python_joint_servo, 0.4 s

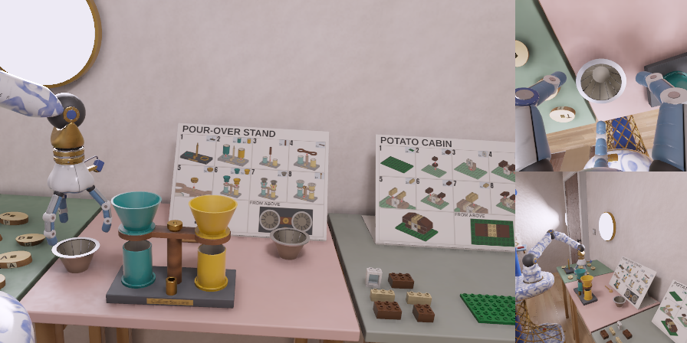R joints -48 58 -74 110 63 66 87, 492 -21 101, -1 0 -100, -75 -67 1, 112, tips 0 -64 146, 55 32 147, -55 32 147. Torso joints 540. Base. Camera -418 -408 537, 95 0 -30, 1 -100 5
arm.servo_j([-0.846, 1.016, -1.284, 1.927, 1.098, 1.150, 1.518])
arm.gripper.move(0.112)
arm.move_thumb(0.000, -0.064, 0.146)
arm.move_index(0.055, 0.032, 0.147)
arm.move_middle(-0.055, 0.032, 0.147)
torso.move(0.540)
base.move(0.000, 0.000, 0.000)

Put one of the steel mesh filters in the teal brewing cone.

arm.servo_j([-0.812, 1.049, -1.215, 1.942, 1.160, 1.094, 1.481])
arm.gripper.move(0.108)
arm.move_thumb(0.000, -0.060, 0.146)
arm.move_index(0.053, 0.031, 0.147)
arm.move_middle(-0.053, 0.031, 0.147)
